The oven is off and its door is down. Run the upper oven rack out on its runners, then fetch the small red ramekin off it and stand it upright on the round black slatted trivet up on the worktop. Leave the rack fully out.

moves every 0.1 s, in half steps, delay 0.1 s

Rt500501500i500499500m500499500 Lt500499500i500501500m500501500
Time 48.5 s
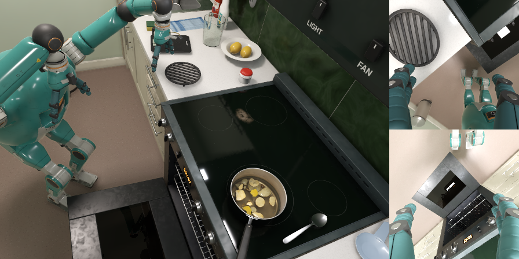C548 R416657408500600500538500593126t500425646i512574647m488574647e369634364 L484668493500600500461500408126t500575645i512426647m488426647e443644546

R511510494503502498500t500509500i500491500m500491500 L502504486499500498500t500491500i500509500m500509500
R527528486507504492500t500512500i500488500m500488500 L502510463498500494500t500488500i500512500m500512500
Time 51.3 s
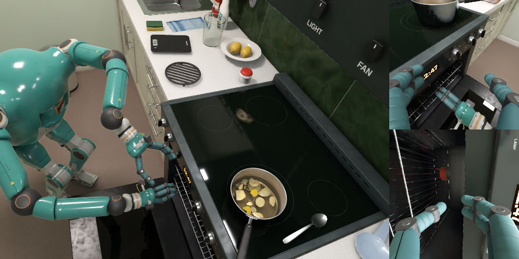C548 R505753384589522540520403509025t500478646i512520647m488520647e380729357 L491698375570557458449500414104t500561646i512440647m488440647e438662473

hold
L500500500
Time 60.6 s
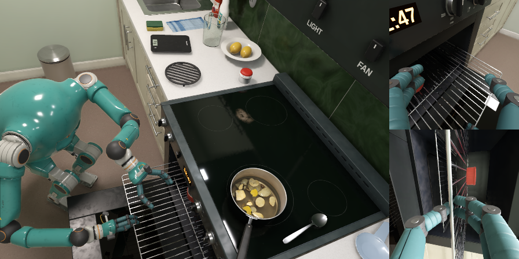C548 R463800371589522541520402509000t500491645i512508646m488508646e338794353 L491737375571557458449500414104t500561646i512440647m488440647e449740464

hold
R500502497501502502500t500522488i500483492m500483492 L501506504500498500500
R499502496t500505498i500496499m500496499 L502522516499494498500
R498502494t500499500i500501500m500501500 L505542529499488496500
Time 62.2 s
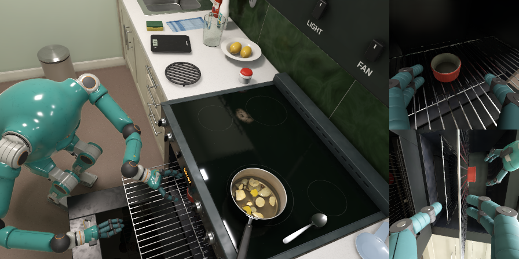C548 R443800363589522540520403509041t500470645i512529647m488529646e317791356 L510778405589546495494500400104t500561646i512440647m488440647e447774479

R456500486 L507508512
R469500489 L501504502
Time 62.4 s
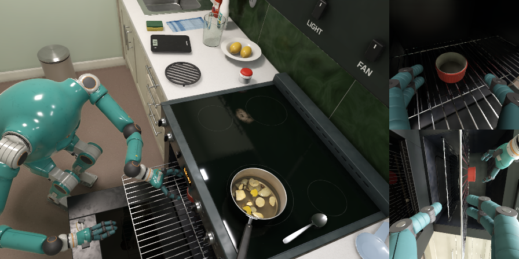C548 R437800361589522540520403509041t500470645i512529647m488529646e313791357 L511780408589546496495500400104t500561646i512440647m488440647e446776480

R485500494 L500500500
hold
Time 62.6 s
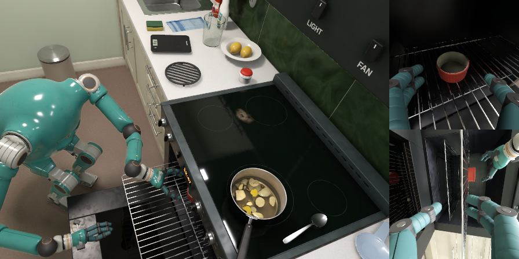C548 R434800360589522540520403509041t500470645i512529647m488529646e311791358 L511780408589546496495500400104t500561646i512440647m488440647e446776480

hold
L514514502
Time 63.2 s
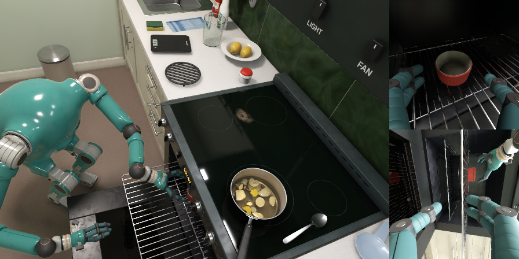C548 R434800360589522540520402509041t500470645i512529647m488529646e311791358 L519786408589546496495500400104t500561646i512440647m488440647e447775480

L548528500
L537520499
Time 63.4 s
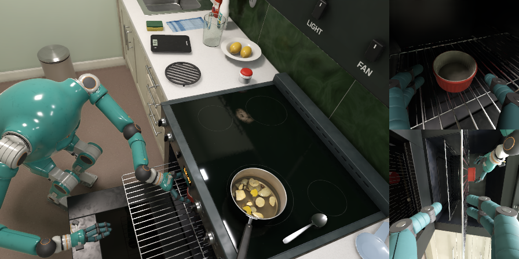C548 R434800360589522540520402509041t500470645i512529647m488529646e311791358 L524790408589546496495500400104t500561646i512440647m488440647e447774479

L526514500
L513506500502500499500
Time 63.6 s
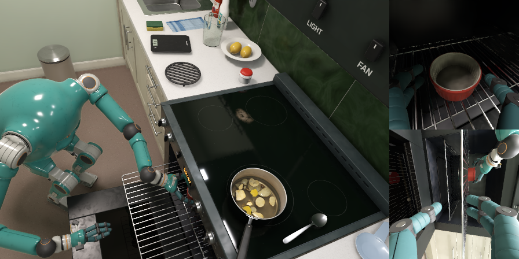C548 R434800360589522540520402509041t500470645i512529647m488529646e311791358 L528792408589546496495500400104t500561646i512440647m488440647e447773479

hold
hold
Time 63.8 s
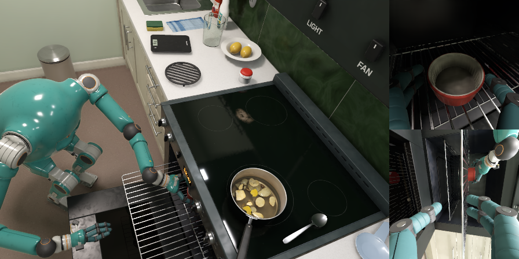C548 R434800360589522540520402509041t500470645i512529647m488529646e311791358 L529792408589545496495501400104t500561646i512440647m488440647e447773478

hold
Lt500491500i500508500m500508500
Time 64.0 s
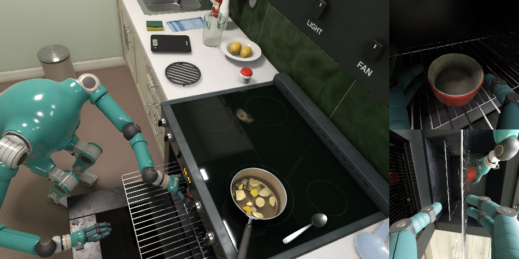C548 R434800360589522540520402509041t500470645i512529647m488529646e311791358 L529792408589545496495501400104t500561646i512440647m488440647e447773478

Lt500488500i500512500m500512500
Lt500489500i500512500m500512500
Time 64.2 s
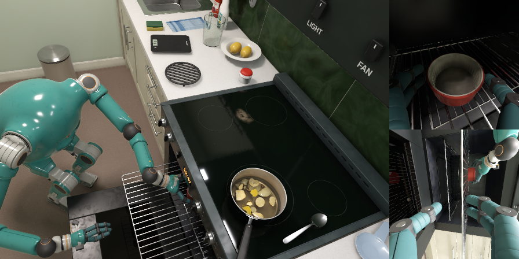C548 R434800360589522540520402509041t500470645i512529647m488529646e311791358 L529792408589545496495501400092t500555646i512446647m488446647e447773478

Lt500497500i500512500m500512500
Lt500500501i500505501m500503501
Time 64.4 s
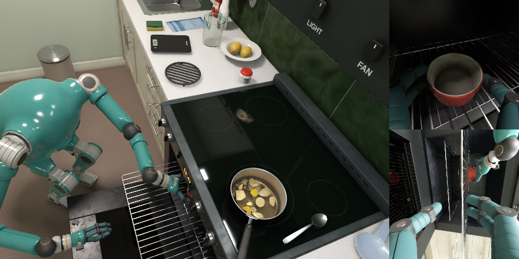C548 R434800360589522540520402509041t500470645i512529647m488529646e311791358 L529792408589545496495501400087t500553646i512449646m488451647e447773478

Lt500483500i500515500m500513500
Lt500466497i500523499m500521499
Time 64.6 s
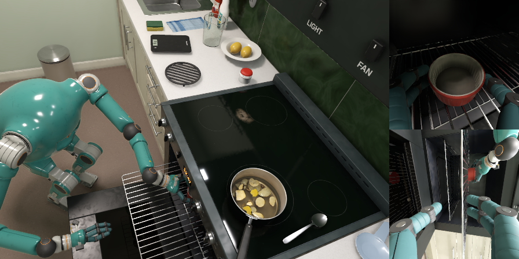C548 R434800360589522540520402509041t500470645i512529647m488529646e311791358 L529792408589545496495501400086t500555646i512451647m488453647e447773478

Lt500462495i500527497m500524497
Lt500460493i500533495m500529495
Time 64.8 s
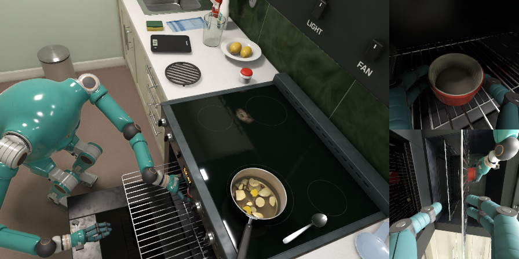C548 R434800360589522540520402509041t500470645i512529647m488529646e311791358 L529792408589545496495501400083t500552646i512451647m488453647e447773478

Lt500459492m500530495
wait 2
L489492496
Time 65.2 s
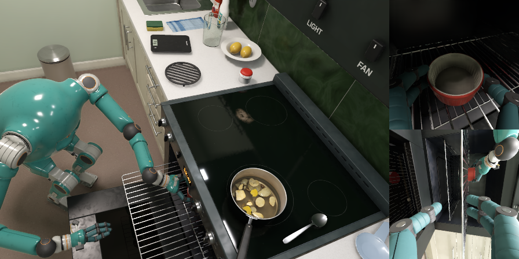C548 R434800360589522540520402509041t500470645i512529647m488529646e311791358 L529792408589545496495501400083t500552646i512451647m488454647e447773478

L474482490
L459468483e499500498
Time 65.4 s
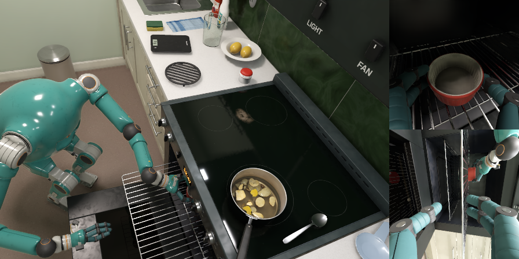C548 R434800360589522540520402509041t500470645i512529647m488529646e311791358 L526791407589546496495501400083t500552646i512451647m488453647e447773478

L447460483e498498494
L435448482e493498488
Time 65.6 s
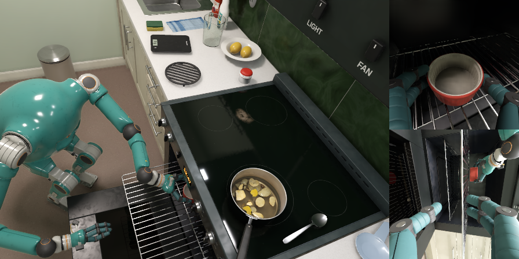C548 R434800360589522540520402509041t500470645i512529647m488529646e311791358 L521786405589545496495501400083t500552646i512451647m488453647e447773478

L426438479e488494481
L421430480500498500500e481496472
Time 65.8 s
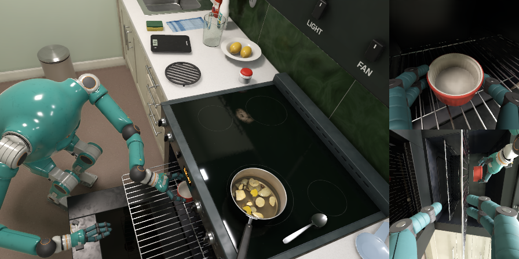C548 R434800360589522540520402509041t500470645i512529647m488529646e311791358 L513780403589546496495501400083t500552646i512451647m488453647e446773476

L421426486e465504461
L421424490500498500500e450510455
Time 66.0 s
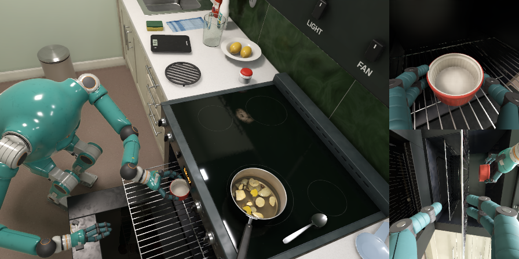C548 R434800360589522540520402509041t500470645i512529647m488529646e311791358 L504771402589546497496500400083t500552646i512451647m488453647e442773472

L426420496499496498500e445506452
L428418502e444500450
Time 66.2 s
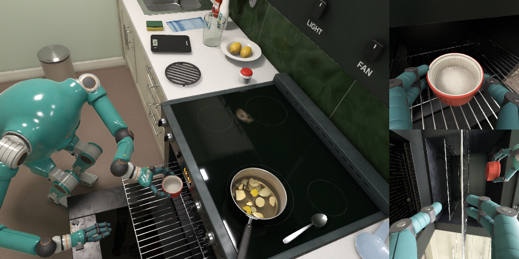C548 R434800360589522540520402509041t500470645i512529647m488529646e311791358 L496763401589546497497500400083t500552646i512451647m488453647e436774467

L432416507500496500500e442492449
L437414516502494499500e454480454
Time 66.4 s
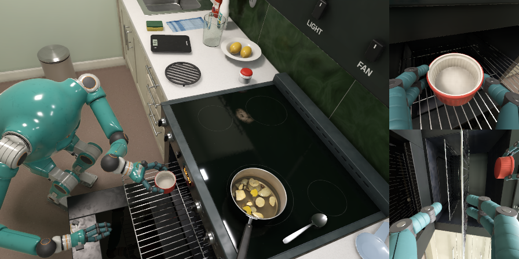C548 R434800360589522540520402509041t500470645i512529647m488529646e311791358 L488754402589546498498500400083t500552646i512451647m488453647e430773461

L442412523500492497500e465472461
L449410529499492498500e476466466
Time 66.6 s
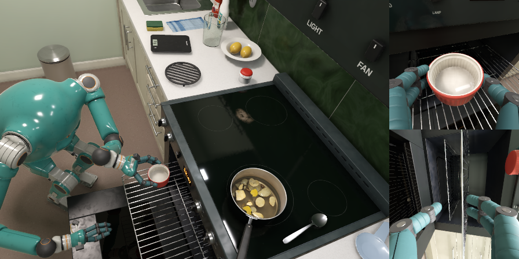C548 R434800360589522540520402509041t500470645i512529647m488529646e311791358 L482744405589546501501500400083t500552646i512451647m488453647e426770457

L454410536500492500500e476462466
L462408545500492500500e463462463
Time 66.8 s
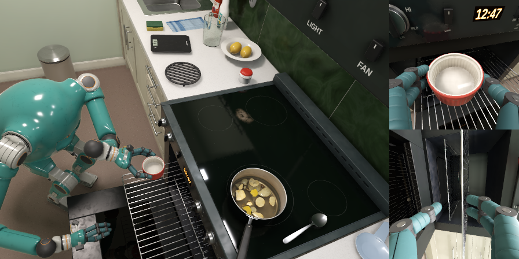C548 R434800360589522540520402509041t500470645i512529647m488529646e311791358 L477734409589546503504500400083t500552646i512451647m488453647e423766453

L468408550499492498500e453462463
L475412555500490497500e459458466
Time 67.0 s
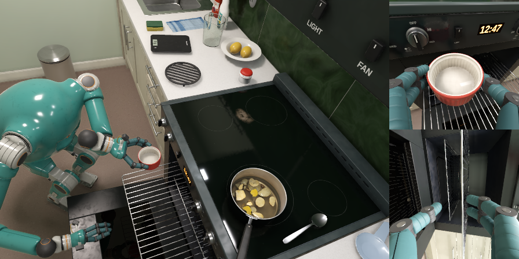C548 R434800360589522540520402509041t500470645i512529647m488529646e311791358 L473724415589546506506500400083t500552646i512451647m488453647e418762449

L479414562502488499500e468452472
L487416568500488500500e479448476
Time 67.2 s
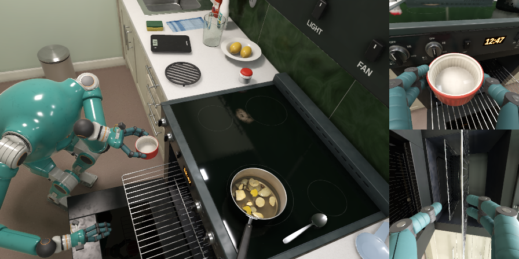C548 R434800360589522540520402509041t500470645i512529647m488529646e311791358 L471715422588546510511500401083t500552646i512451647m488453647e414756445

L492420572499488498500e488448481
L498424575500486497500e497448487
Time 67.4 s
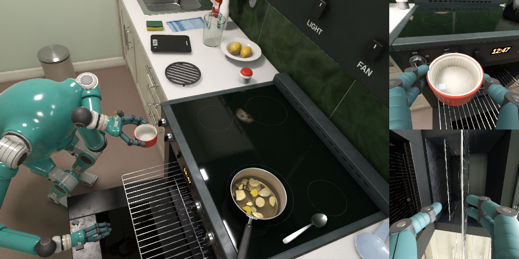C548 R434800360589522540520402509041t500470645i512529647m488529646e311791358 L470707430588546513515500401083t500552646i512451647m488453647e413750443

L501428580500484497500e505446491
L505434585500484500500e515448496
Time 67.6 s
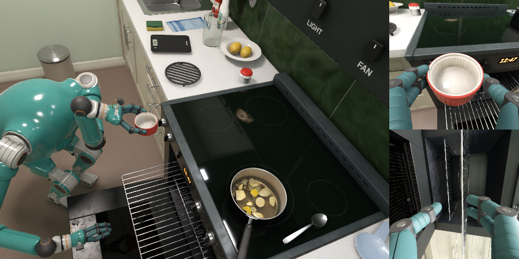C548 R434800360589522540520402509041t500470645i512529647m488529646e311791358 L470699439587546518520500402083t500552646i512451647m488453647e413744442

L508440588500484500500e524450502
L510444591502482499500e533454507
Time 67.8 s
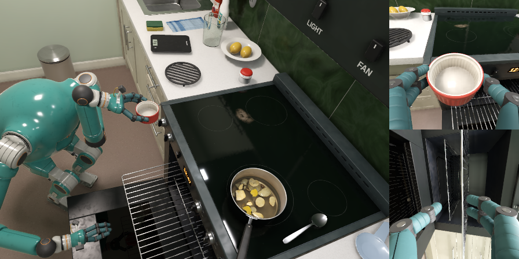C548 R434800360589522540520402509041t500470645i512529647m488529646e311791358 L471692448586546523526500403083t500552646i512451647m488453647e416739442

L511452593502480499500e536458510
L514460596499480498500e535464513
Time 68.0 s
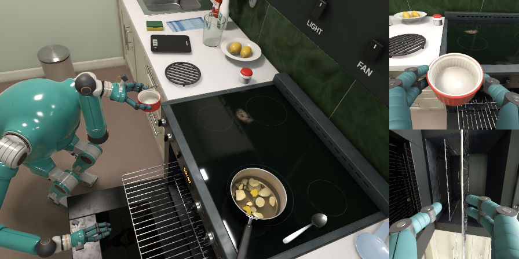C548 R434800360589522540520402509041t500470645i512529647m488529646e311791358 L472687459584546530533501406083t500552646i512451647m488453647e420734443

L515468600499478498500e526468510
L515480600500476500500e527478512
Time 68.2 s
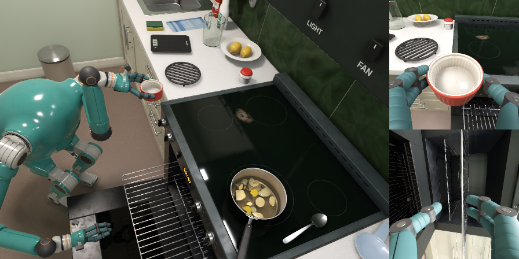C548 R434800360589522540520402509041t500470645i512529647m488529646e311791358 L474683470581546536540500409083t500552646i512451647m488453647e423730444

L513490599500474500500e524486512
L514498590500474500500e517492509
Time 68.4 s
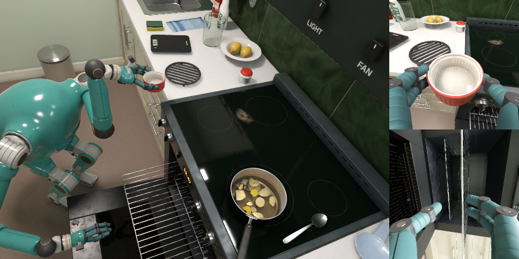C548 R434800360589522540520402509041t500470645i512529647m488529646e311791358 L475682482577546544549500413083t500552646i512451647m488453647e426728446

L515504577502476499500e521502511
L515506559502480499500
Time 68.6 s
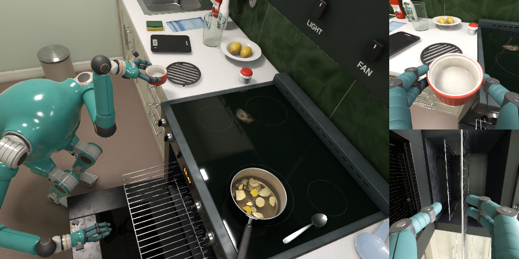C548 R434800360589522540520402509041t500470645i512529647m488529646e311791358 L477682491573546551557500418083t500552646i512451647m488453647e428728447

L518504542500484500500
L510500523
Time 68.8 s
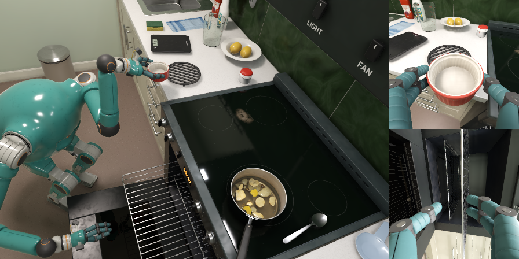C548 R434800360589522540520402509041t500470645i512529647m488529646e311791358 L479683496569546555562501422083t500552646i512451647m488453647e431728449

L502500506502496499500
hold
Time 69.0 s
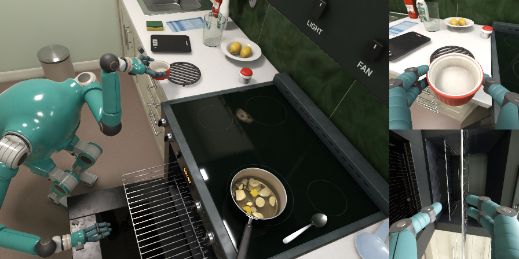C548 R434800360589522540520402509041t500470645i512529647m488529646e311791358 L479683497569546556563501422083t500552646i512451647m488453647e432729449

hold
L514500512
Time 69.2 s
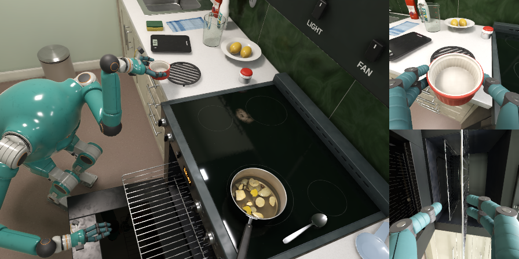C548 R434800360589522540520402509041t500470645i512529647m488529646e311791358 L479683497569546557563501423083t500552646i512451647m488453647e432729449

L531500527e505494504
L544504537e501490502
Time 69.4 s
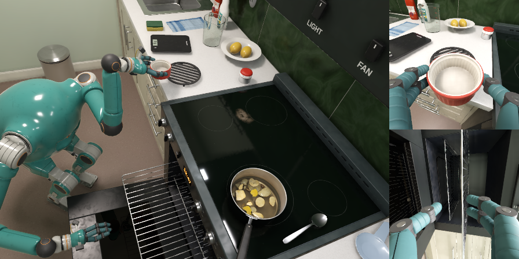C548 R434800360589522540520402509041t500470645i512529647m488529646e311791358 L482684500568546557563501423083t500552646i512451647m488453647e433728450

L549504540
L556508550500502500500
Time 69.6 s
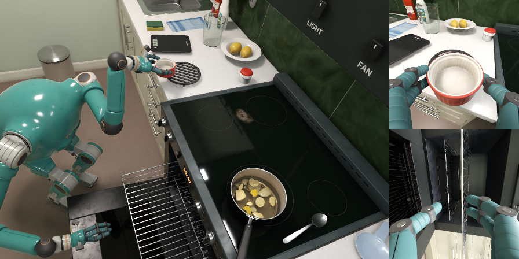C548 R434800360589522540520402509041t500470645i512529647m488529646e311791358 L488684504569546557563501423083t500552646i512451647m488453647e434727451

L563512555
L558514551
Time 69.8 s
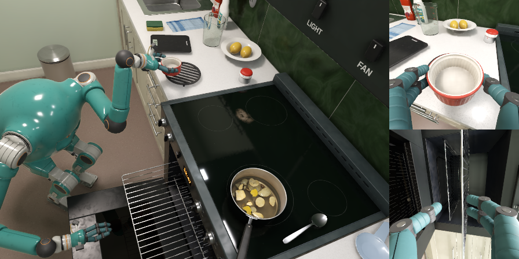C548 R434800360589522540520402509041t500470645i512529647m488529646e311791358 L495686510569546556563501422083t500552646i512451647m488453647e439727454

L552518544
L541522534
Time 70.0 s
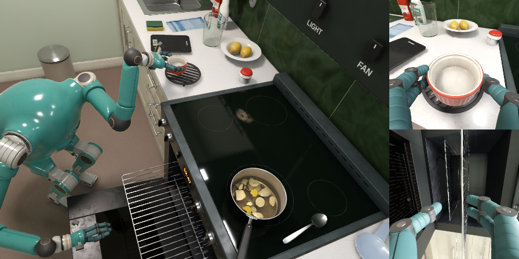C548 R434800360589522540520402509041t500470645i512529647m488529646e311791358 L501688515569546556563501422083t500552646i512451647m488453647e442728457

L530522525
L517522515
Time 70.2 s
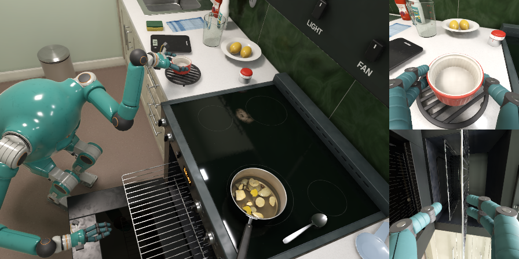C548 R434800360589522540520402509041t500470645i512529647m488529646e311791358 L504690518569546556563501422083t500552646i512451647m488453647e444730459

L508518507
L501510502
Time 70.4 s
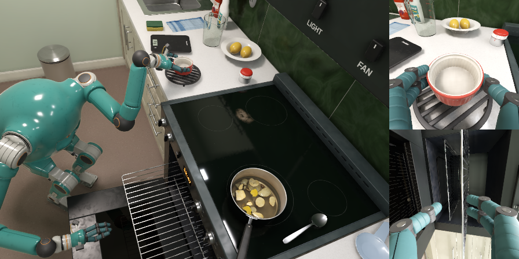C548 R434800360589522540520402509041t500470645i512529647m488529646e311791358 L505693519569546556563501422083t500552646i512451647m488453647e445731459

L500502500
hold
